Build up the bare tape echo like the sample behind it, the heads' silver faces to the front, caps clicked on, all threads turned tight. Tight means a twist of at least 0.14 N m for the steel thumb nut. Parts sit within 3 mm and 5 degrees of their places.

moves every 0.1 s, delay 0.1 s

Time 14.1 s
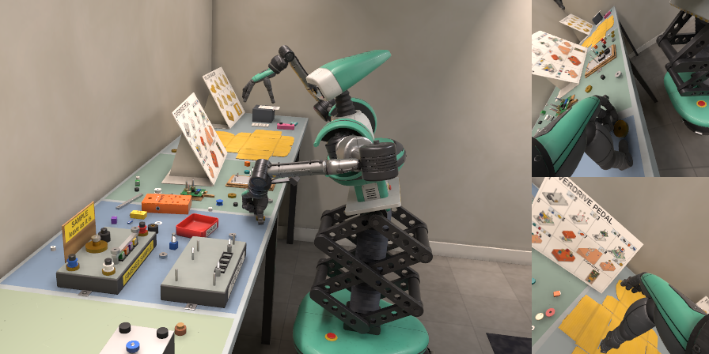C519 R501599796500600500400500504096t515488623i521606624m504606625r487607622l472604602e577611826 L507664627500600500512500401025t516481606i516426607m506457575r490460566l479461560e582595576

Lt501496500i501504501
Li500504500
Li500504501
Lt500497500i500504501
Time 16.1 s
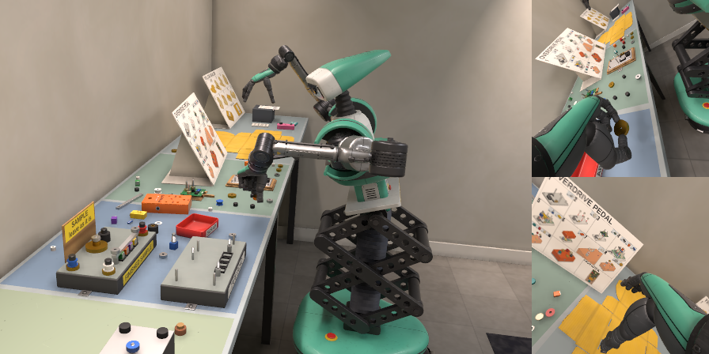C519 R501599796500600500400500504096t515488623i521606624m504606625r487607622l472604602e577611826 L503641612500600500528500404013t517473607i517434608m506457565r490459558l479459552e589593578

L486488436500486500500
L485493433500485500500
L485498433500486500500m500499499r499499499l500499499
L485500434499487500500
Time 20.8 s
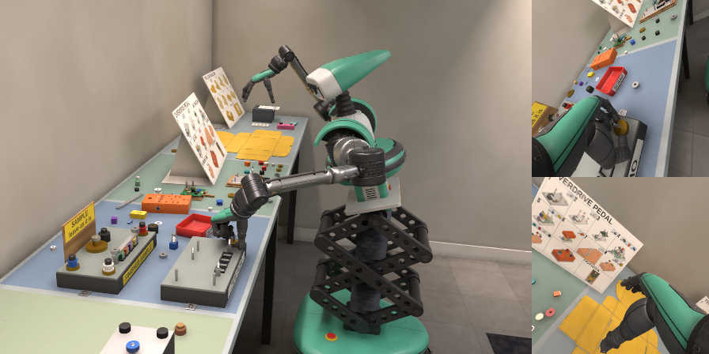C519 R501599796500600500400500504096t515488623i521606624m504606625r487607622l472604602e577611826 L489654560500600500560500420014t517473607i518434608m506455563r490458556l478458551e575598574

Lt500502500i500498500
Lt500502499i500498499
Lt500503499i500497499
L500495501t499507501i499493500m500501504r500500503l500501503
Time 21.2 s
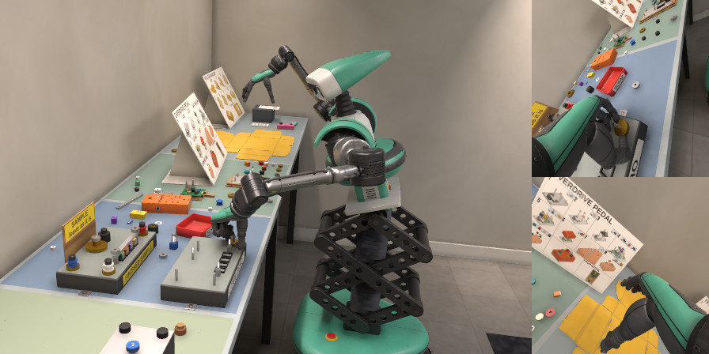C519 R501599796500600500400500504096t515488623i521606624m504606625r487607622l472604602e577611826 L489653560500600500560500420017t517475607i517432608m506455563r490458556l478458551e575598574

L500487504t499506500m500501506r500501504
L500479510t499504500r501503504l501502506
L499476519m500500506r500501505l501501503
L498479531m500500506l501502504
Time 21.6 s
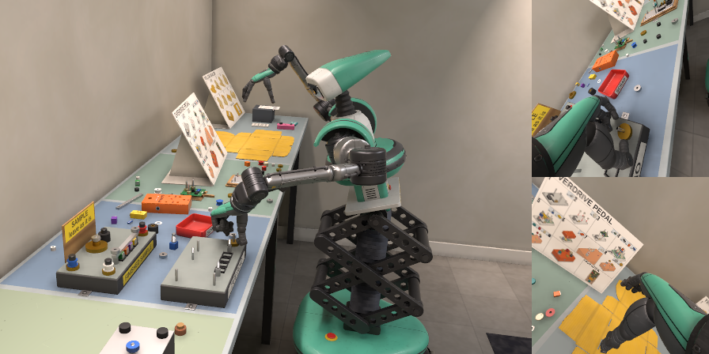C519 R501599795500600500400500504096t515488623i521606624m504606625r487607622l472604602e577611826 L489649561500600500560500420026t516481607i517425608m506456568r490459560l478459554e576598575

L496483544r500500504l501501503
L495488556r500500502
L494493564m500500501r500500502l500500502
L494497570r500500502
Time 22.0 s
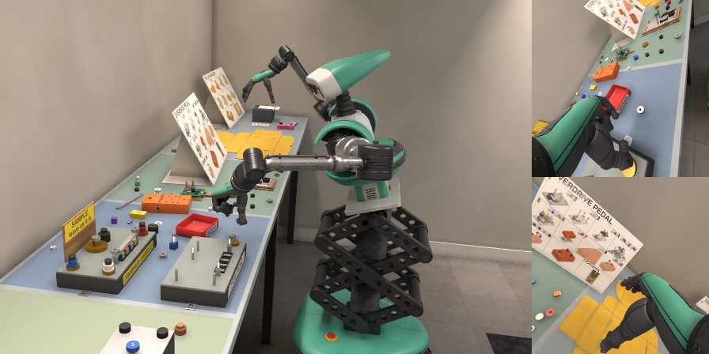C519 R501599796500600500400500504096t515488623i521606624m504606625r487607622l472604602e577611826 L488642577500600500560500420026t516481606i517425608m506456574r490460564l479461558e581595576

L493499572
L493499574
L493500574
L493500574
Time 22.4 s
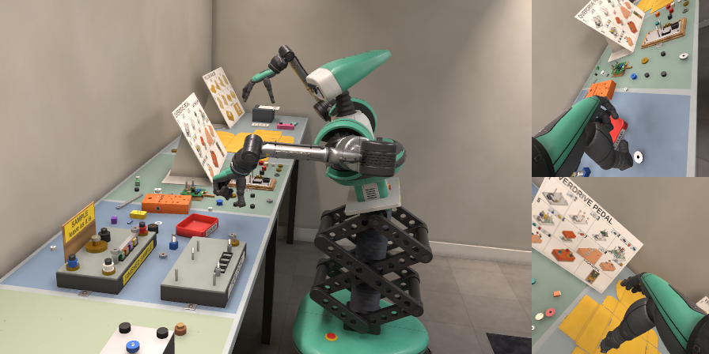C519 R501599796500600500400500504096t515488623i521606624m504606625r487607622l472604602e577611826 L486641606500600499560499420026t516481606i517425608m506456574r490460566l478461559e581593576

L493500573
L493500574
L493501574501500500500
L493505572
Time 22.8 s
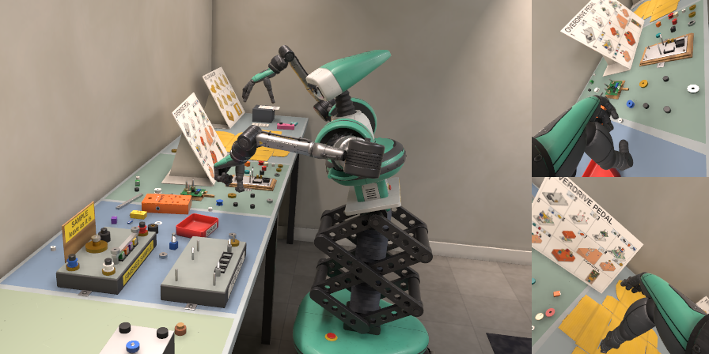C519 R501599796500600500400500504096t515488623i521606624m504606625r487607622l472604602e577611826 L484641635500600499560499420026t516481606i517425608m506456574r490460566l478461559e570594575

L493510568
L494516560
L495522549
L497525535
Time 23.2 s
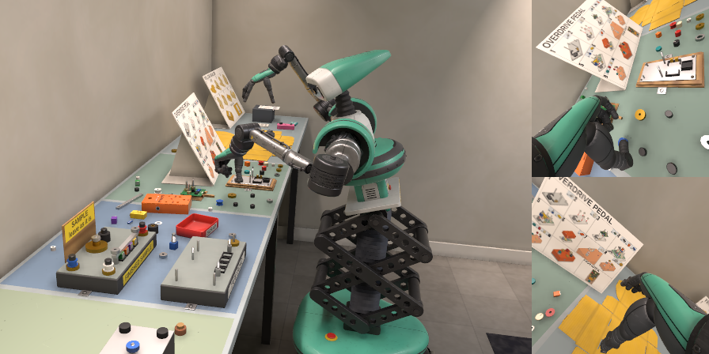C519 R501599796500600500400500504096t515488623i521606624m504606625r487607622l472604602e577611826 L482645662500600500559499420026t516481606i517425608m506456574r490460566l478461559e548609577

L498524521
L499519510
L500513503
L500506501
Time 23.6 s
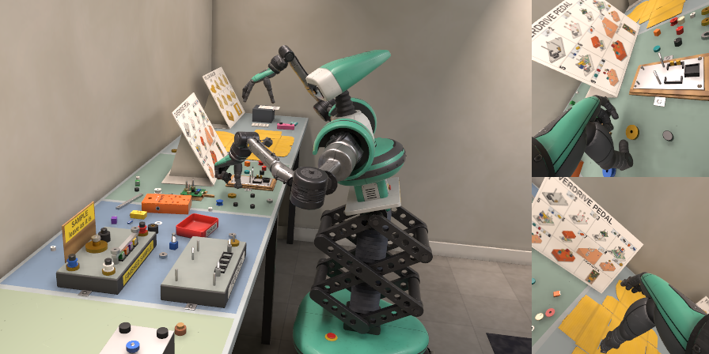C519 R501599796500600500400500504096t515488623i521606624m504606625r487607622l472604602e577611826 L482654673500600500560500420026t516481606i517425608m506456574r490460566l478461559e539618581

hold
L500500500
hold
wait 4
L501509500
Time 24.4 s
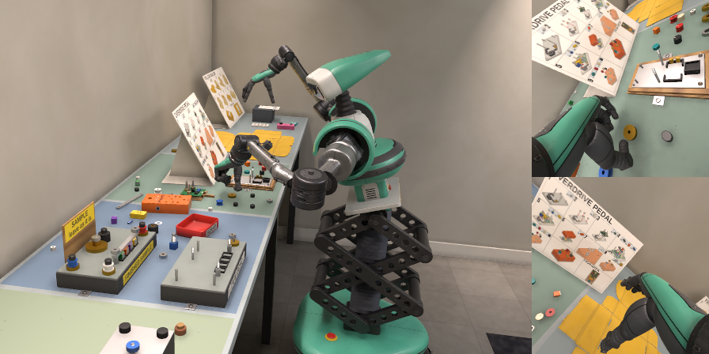C519 R501599796500600500400500504096t515488623i521606624m504606625r487607622l472604602e577611826 L482656673500600500560500420026t516481606i517425608m506456574r490460566l478461559e539618581

L502518499
L502523499
L501519499
L500512500
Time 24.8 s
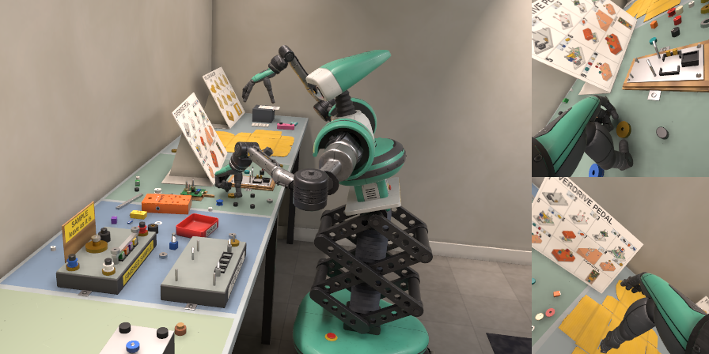C519 R501599796500600500400500504096t515488623i521606624m504606625r487607622l472604602e577611826 L482662673500600500560500420026t516481606i517425608m506456574r490460566l478461559e540618581

hold
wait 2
Lt501497500i500502500
Lt501495500i500505500
hold
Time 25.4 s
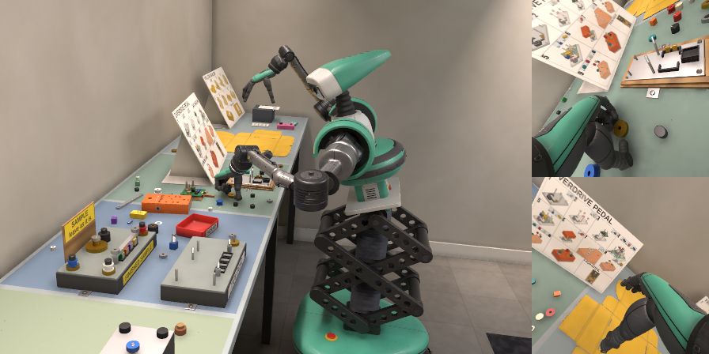C519 R501599796500600500400500504096t515488623i521606624m504606625r487607622l472604602e577611826 L482664673500600500560501420025t516481606i516426607m506456574r490460566l478461559e540619581

Li500504501
Li500504501
Li500504501
Lt500497500i500504500
Lt500496500i500505500
hold
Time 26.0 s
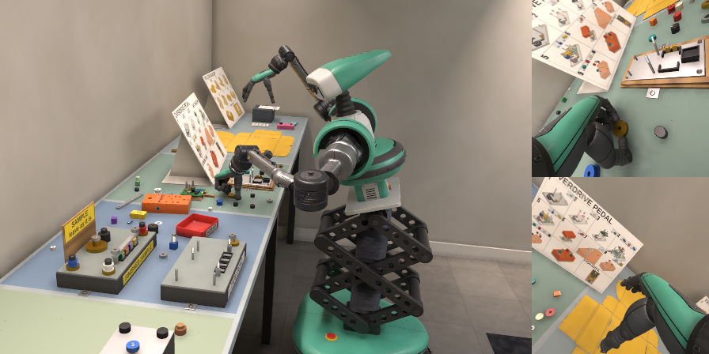C519 R501599796500600500400500504096t515488623i521606624m504606625r487607622l472604602e577611826 L482664673500600500560500420016t517476606i517433607m506456574r490460566l478461559e540619581

Li500500501
Lt500499500i500501500r500500499
Lt501497499i501503499m500500497r500500497l500499498
L500500499t501495498i501505498l501500497
L500492499500499500500m500500497r500500497l501499497
L500481497500498500500t500495499i501507498m500500497r500500497l501499498
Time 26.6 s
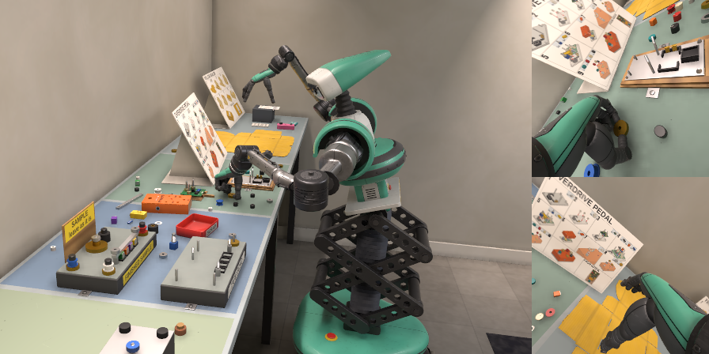C519 R501599796500600500400500504096t515488623i521606624m504606625r487607622l472604602e577611826 L482664673500600500560500420013t518473606i518434607m506456571r490460564l479461557e540619581

L501470493500496500500m500500497r500500497l501500498
L501465488500493500500m500500497r500500497l500500498
L501463479500491500500
L501463469500488500500t500495498m500500497r500499497l500500498
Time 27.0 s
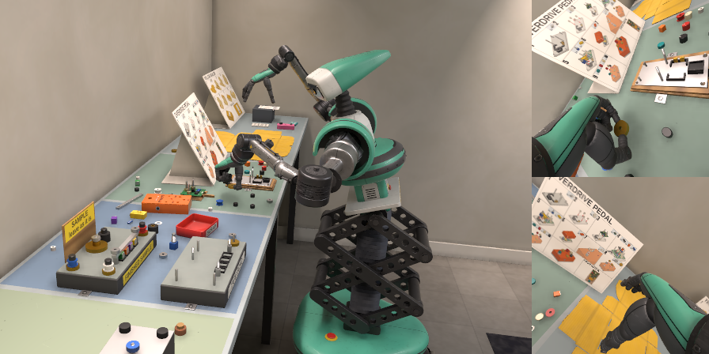C519 R501599796500600500400500504096t515488623i521606624m504606625r487607622l472604602e577611826 L482653669500600500565500424013t517473607i518435608m506456568r490460560l479460555e542615580

L502466457500486500500
L503471447500483499500m500500497r500499497l500499498e552457491
L503478438500481499500e558459497
L502485432500479500500m500499498r500499498l500499498e560464503
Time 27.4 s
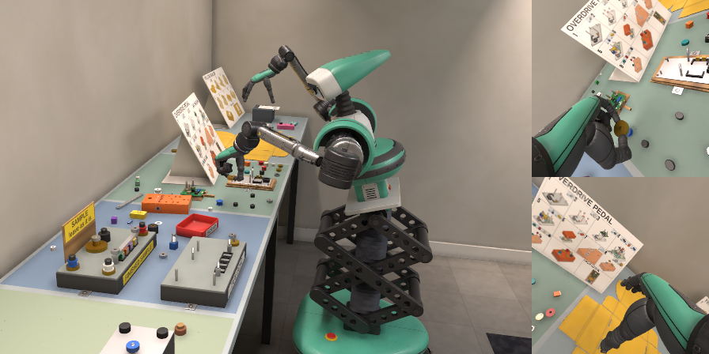C519 R501599796500600500400500504096t515488623i521606624m504606625r487607622l472604602e577611826 L482640651500600500580500439013t517473607i518435608m506456565r490459557l479460553e557601575

L502491428500477500500e557471507
L502495426499476500500
L503497426499475500500m500500499r499498499l500499500
L502499426500474500500
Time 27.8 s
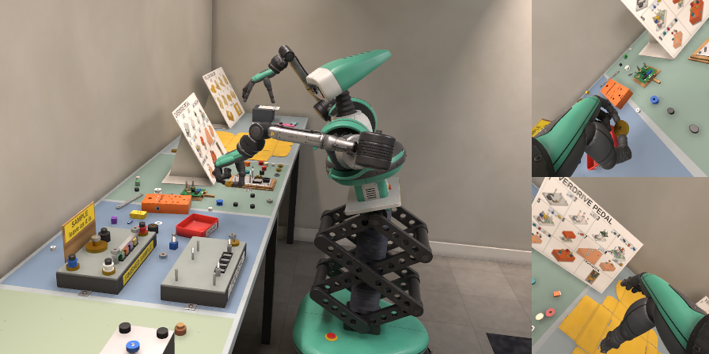C519 R501599796500600500400500504096t515488623i521606624m504606625r487607622l472604602e577610826 L482637623500600500595500467013t517473607i518435608m506455563r490458556l478459551e579588577

L502499425500473500500
L502499425499474499500
L503499425499474499500
L502499426499474500500
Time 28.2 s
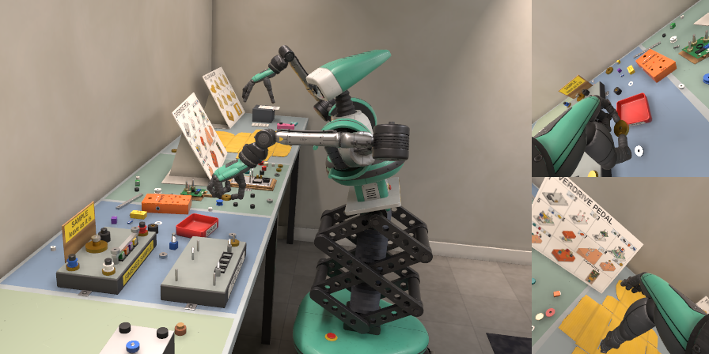C519 R501599796500600500400500504096t515488623i521606624m504606625r487607622l472604602e577610826 L482636593500600501600500503013t517473607i518435608m506455563r490457556l478458551e590583581

L502500426499473500500
L502500426499474500500
L502500426500475500500
L501500426500476500500
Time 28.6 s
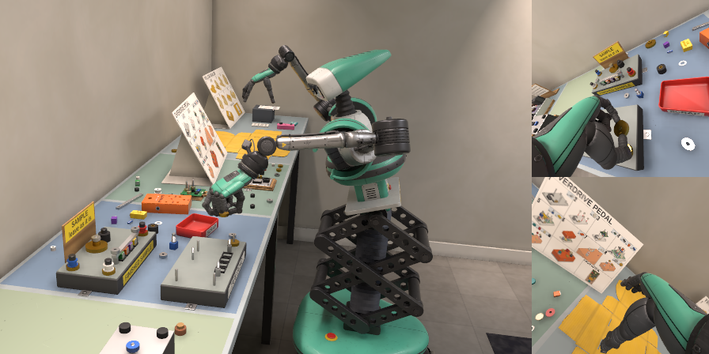C519 R501599796499600500400500504096t515488623i521606624m504606625r487607622l472604602e577610826 L483636563500600501592500538013t517473607i518435608m506455563r490457556l478458551e590580582

L501500426499477500500
L501500426499479500500
L501501428499481500500
L501503432499483500500
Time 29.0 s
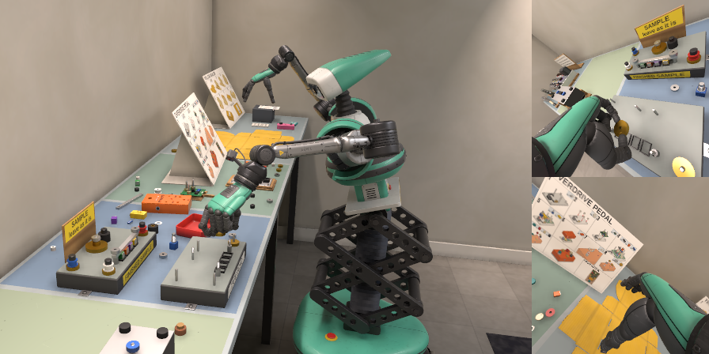C519 R501599796499600500400499504096t515488623i521606624m504606625r487607622l472604602e577610826 L483636533500600501576499565013t517473607i518435608m506455563r490457556l478458551e582582580

L501506441499486500500
L500508452499489500500
L500512468499493500500
L499513481
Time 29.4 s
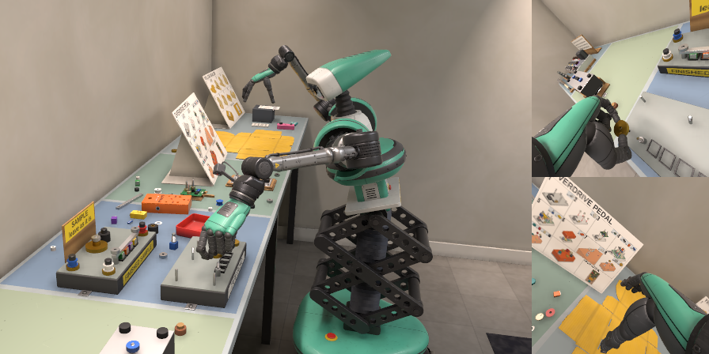C519 R501599795500600500400500504096t515488623i521606624m504606625r487607622l472604602e577610826 L483638511500600501563500578013t517473607i518435608m506455563r490457556l478458551e571588577

L499512492
L499507497
L499503500500500500500
hold
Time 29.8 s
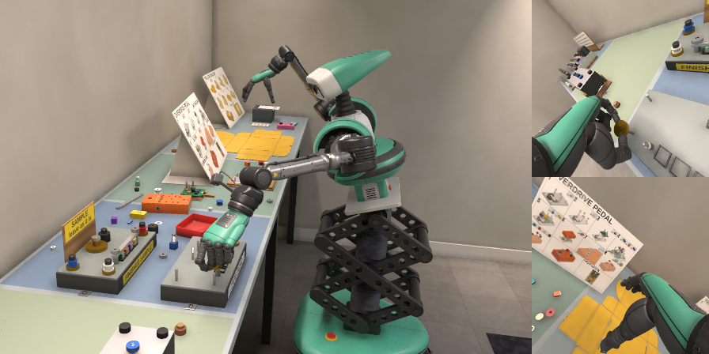C519 R501599796500600500400500504096t515488623i521606624m504606625r487607622l472604602e577610826 L483642507500600500562500578013t517473607i518435608m506455563r490457556l478458551e568591576

hold
hold
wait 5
L501502500
L501504499499500500500
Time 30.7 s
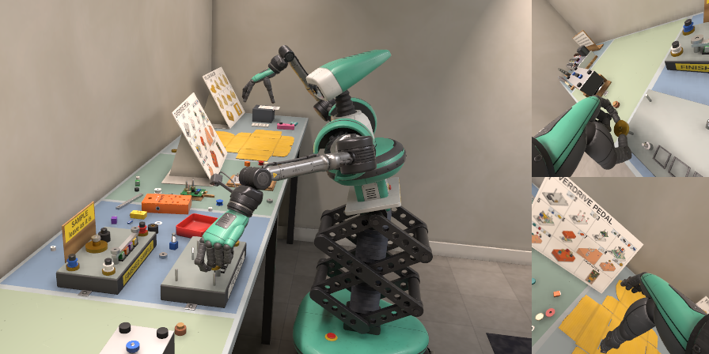C519 R501599796500600500400500504096t515488623i521606624m504606625r487607622l472604602e577610826 L483643507500600500562500578013t517473607i518435608m506455563r490457556l478458551e567591576

L501505499
L501505499
L500504500
L500504500
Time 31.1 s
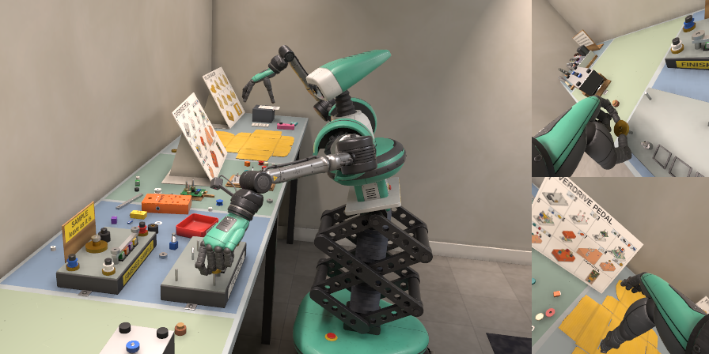C519 R501599796500600500400500504096t515488623i521606624m504606625r487607622l472604602e577610826 L483645507500600499562501578013t517473607i518435608m506455563r490457556l478458551e568591576

L500503500
L500503500
L500503500
L500504500
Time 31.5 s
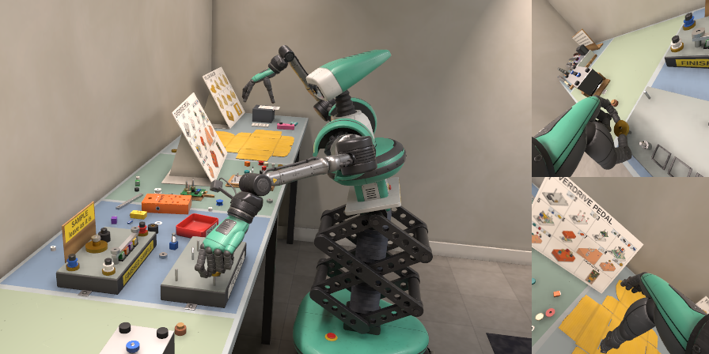C519 R501599796500600500400500504096t515488623i521606624m504606625r487607622l472604602e577610826 L483646507500600499562501578013t517473607i518435608m506455563r490457556l478458551e568592576

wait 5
L501499500
hold
hold
hold
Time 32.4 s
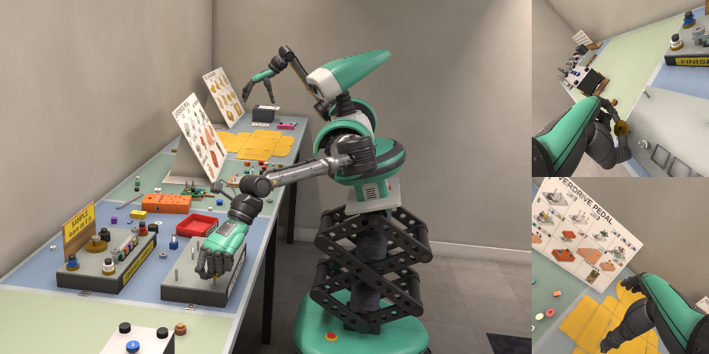C519 R501599796500600500400500504096t515488623i521606624m504606625r487607622l472604602e577610826 L483647507500600499562501578013t518473607i518435608m506455563r490457556l478458551e568592576

L500503500
L500508500
L501512500
L501512500
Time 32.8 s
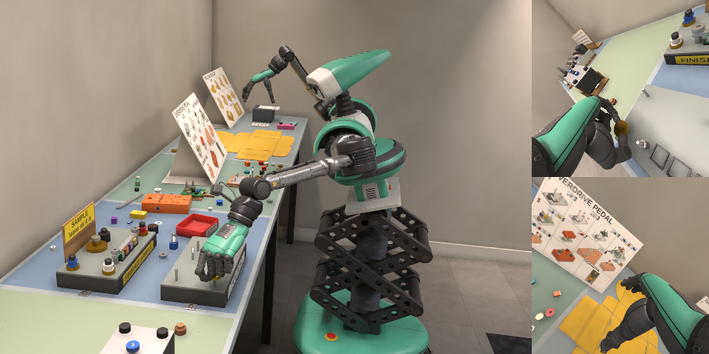C519 R501599796500600500400500504096t515488623i521606624m504606625r487607622l472604602e577610826 L483649507500600499562501578013t518473607i518435608m506455563r490457556l478458551e567592576

L501511500
L500509500
L500505500
hold
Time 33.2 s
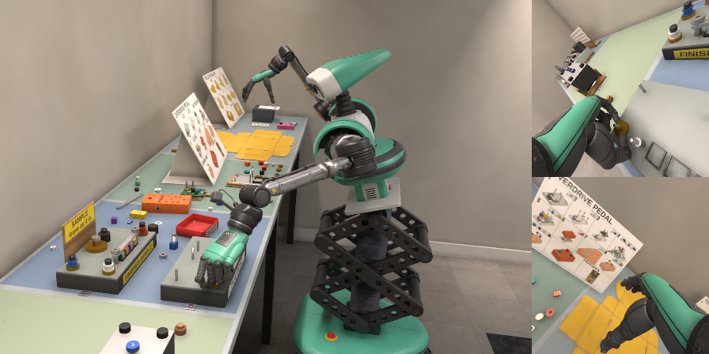C519 R501599796500600500400500504096t515488623i521606624m504606625r487607622l472604602e577610826 L483653507500600499562501578013t518473607i518435608m506455563r490457556l478458551e567593575

L501500500
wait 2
Rm500499500
Ri498500500m500485500r500492501l500499501
Ri496500500m500453485r500462496l502480507
Ri495500500m501444465r502437471l505448499
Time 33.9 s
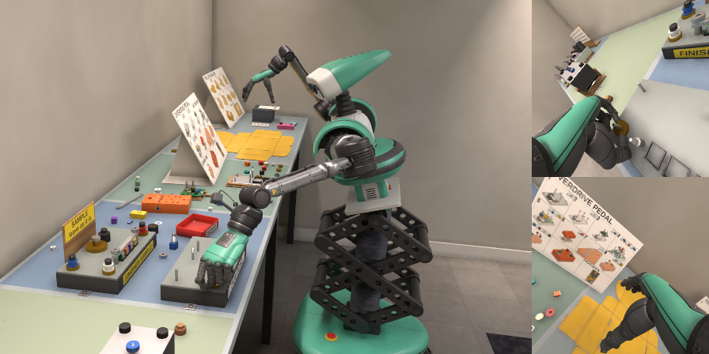C519 R501599796500600500400500504096t515488623i521606624m504603625r487605622l472604602e577610826 L483654507500600499562501578013t518473607i518435608m506455563r490457556l478458551e567593575

Ri496500500m502456453r502445450l507437472 Lt498495498
Rm502481463r502471450l505457453
Rr501494474l502484460
Rl500499483
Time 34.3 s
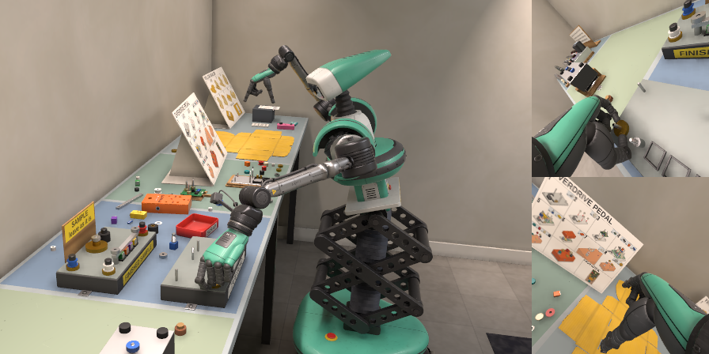C519 R501599796500600500400500504072t515488623i516605624m506545581r490540577l479539580e577610826 L483654507500600499562501578013t517473607i518434608m506455563r490457556l478458551e567593575

Rm500499498r501500498l501500497
R500503495500502500500t500505501i500490501r500501496l501501497 Lt500498499i501504498
R498509488500505500500t500511502i500484502 L501498500t501500500i500501500
R496516478500509499500t500511501i500484501r500500498 Lt500501500i500499500
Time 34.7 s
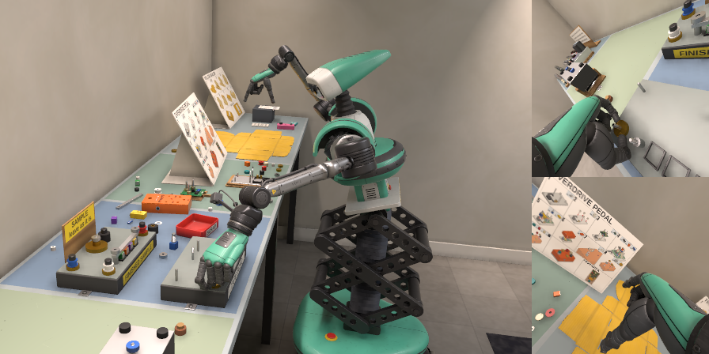C519 R501600795500600500400500504070t515489623i515603624m506543575r490540568l479538563e577611826 L483654507500600499562501578013t516473607i518434608m506455563r490457556l478458551e567593575

R494522471501513500500t500513500i500487500l500500499 Lt499502500i499498500
R492529464501519500500t500510500i500489500e481502494 Lt499503500i500498499
R491537458500524500500t500511500i500488500e479494493 Lt499504500i500497499
R490544455500528500500t500512500i500488500e474488490 L500495500t499505500i499494500m500501504r500502504l501502502
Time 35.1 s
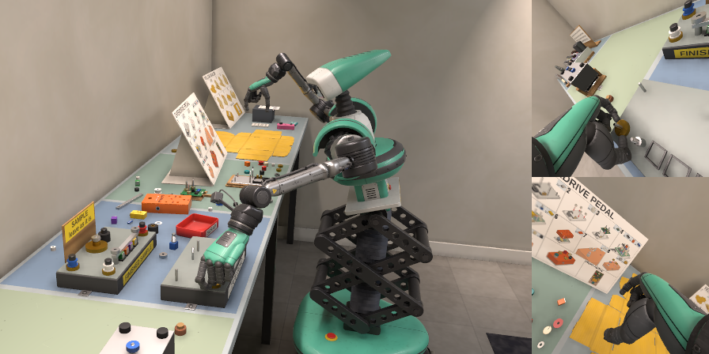C519 R499608784500600500402500522045t515504624i515584625m506543574r490540566l479539560e572612825 L484653507500600499562501578016t516475607i517432608m506455563r490457556l478458551e567593575

R490551456500530500500t500511500i500489500e469485486 L500486501500502500500t500504500i499495500m500502507l500501503
R492553462500529500500t500510500i500495500e469486485 L501475502500505500500m500502508r500502507l501502505
R495554471500525500500t500509500i500497500e473488485 L502468504500508500500m500500506r500500504l500501503
R497547482500519501500t500502499i500495499e481491488 L503462508500513500500m500499505r500500503
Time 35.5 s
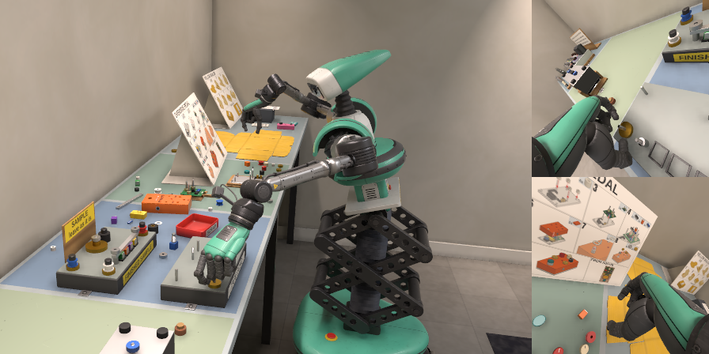C519 R494628767501600500418500557026t515516625i516571626m506543574r490540566l479539560e561607820 L483649507500600499564501577023t516480607i517427608m506457569r490459560l478459554e568592576

R498537490500511501500t501513497i502482496m500500498r500500498l500500498e490494493 L505456514500517500500r500500502l500500502
R500526496500506500500t500503500i500499500m500501500r500501500l500500499e496498498 L508455522500522500500r500500502
R500515499t500508499i500495499m500500499r500500499e499500500 L511457530500525500500m500500501r500500502
R500507500t499497501i498510502m500500501r500500501l500500501 L514464539500529500500r500500502l501500502
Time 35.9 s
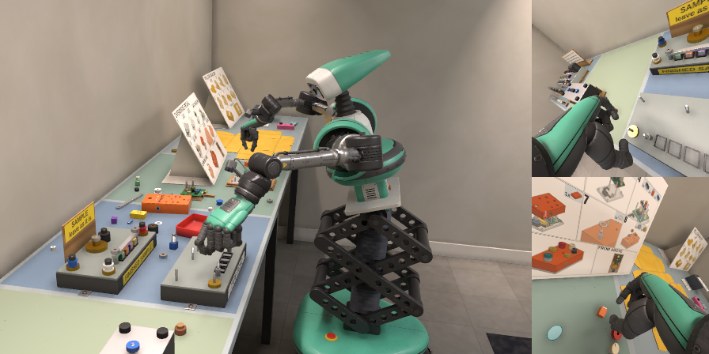C519 R493643762500600501430499572010t516527623i517560623m506543573r490540565l479539559e555604817 L485632512500600499579501561024t516480607i517427608m506456574r490459564l478460557e573589576

Rm500500501 L517471547500531500500
Ri499506501 L519480554500533499500
L521488560501534499500r500501501l500501501
L522494564501534499500
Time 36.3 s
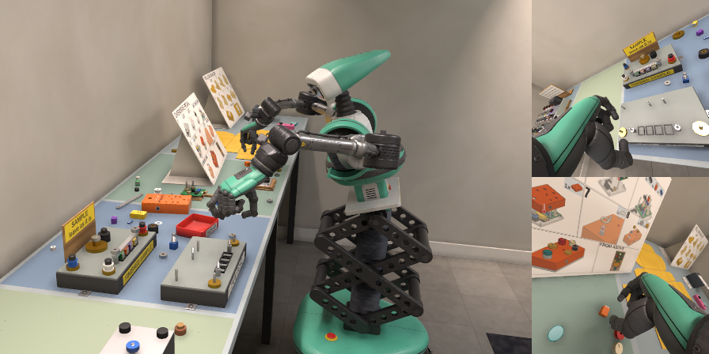C519 R493645762500600501431500572017t515524624i515569625m506544574r490540566l478539560e555605817 L492620530499600498597501524024t516480607i517427608m506457574r490459565l479460559e586589578

L522498565501532499500
L521501561502528499500
L519503554502523499500
L515505544502517499500
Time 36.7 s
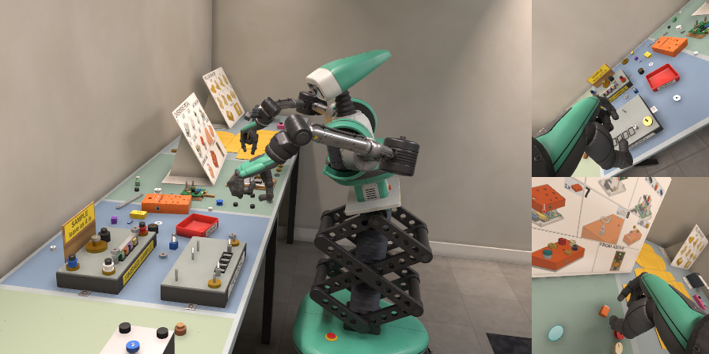C519 R493645762500600501431500572018t515524624i515569625m506544574r490540566l478539560e555605817 L501618554499600498598500481024t516480607i517427608m506457574r490460566l478461560e598593580

L511507532501511499500
L507507521501506499500
L504506511501503500500
L501503505
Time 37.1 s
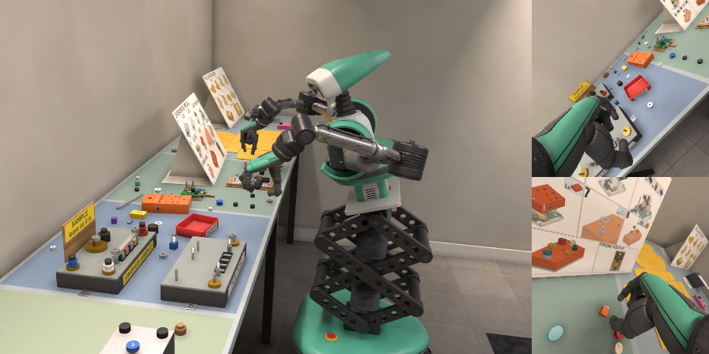C519 R493645762500600501431500572018t515524624i515569625m506544574r490540566l478539560e555605817 L506620568500600499593500464024t516480607i517427608m506457574r490460566l478461560e603596583

hold
hold
hold
R499508500
R499516499500499500500
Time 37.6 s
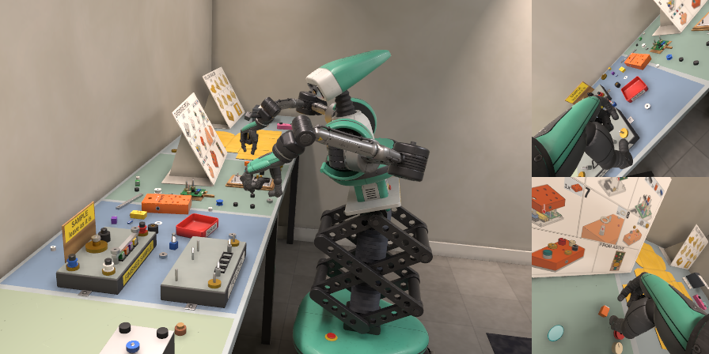C519 R493645762500600501431500572018t515524624i515569625m506544574r490540566l478539560e555605817 L506621569500600500593500463024t516480607i517427608m506457574r490460566l478461560e604596583

R499523499
R499524499
R500522500
R501518500
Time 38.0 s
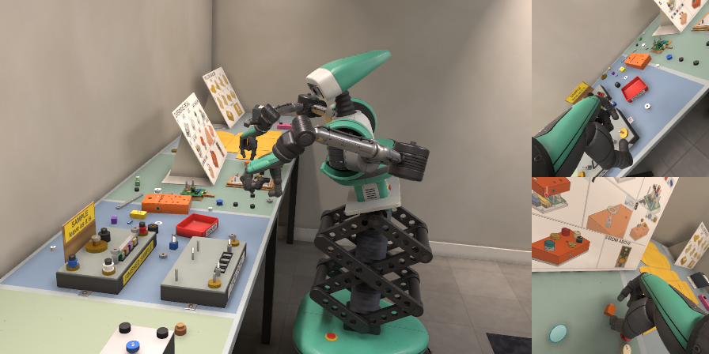C519 R493653762501600501430500572018t515524624i515569625m506544574r490540566l478539560e555608817 L506621569500600500593500463024t516480607i517427608m506457574r490460566l478461560e604596583

R501510500
R500504500
hold
R500500500
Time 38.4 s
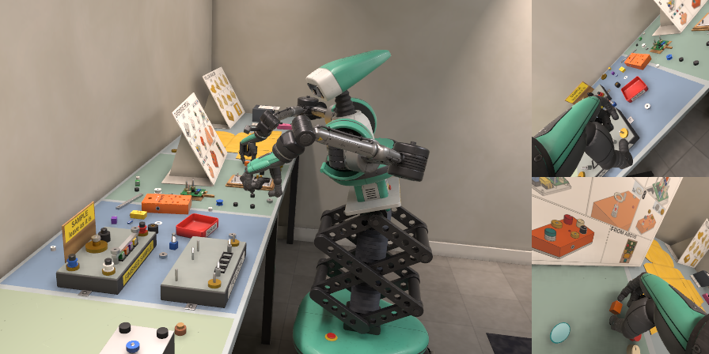C519 R493658762500600501430500572018t515524624i515569625m506544574r490540566l478539560e555610817 L506621569500600500593500463024t516480607i517427608m506457574r490460566l478461560e604596583

hold
Rt500505500i500495500
hold
Ri500495500
Rt500503500i500495500
Rt500503500i500495500
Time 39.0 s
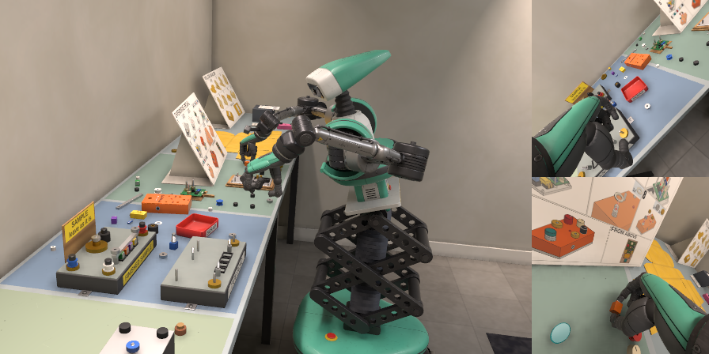C519 R493658762500600501430500572011t515528624i515565625m506544574r490540566l478539560e555610817 L506621569500600500593500463024t516480607i517427608m506457574r490460566l478461560e604596583

Rt500503500i500495500
Rt500499500i500498499
Rt500505499i501494498m500500499r500500499l501500499
Rt501510497i502489496m500500497r500500497l501500497
